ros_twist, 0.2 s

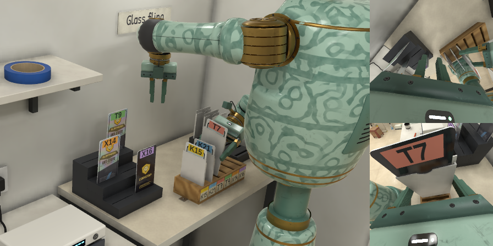R 334 -32 147, 3 84 -54, 99 4 11, 93. L 507 57 289, -7 2 -100, -76 -64 3, 24. Base. Camera -607 1243 875, 59 -71 -38, -74 -67 10

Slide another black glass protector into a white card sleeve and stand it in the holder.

right_twist: {linear: {x: 0.001, y: -0.030, z: -0.012}, angular: {x: 0.01, y: 0.02, z: 0.02}}
right_gripper: {position: 0.083}
left_twist: {linear: {x: 0.015, y: 0.033, z: -0.001}, angular: {x: 0.09, y: 0.02, z: -0.19}}
left_gripper: {position: 0.024}
cmd_vel: {linear: {x: 0.000, y: 0.000}, angular: {z: 0.00}}
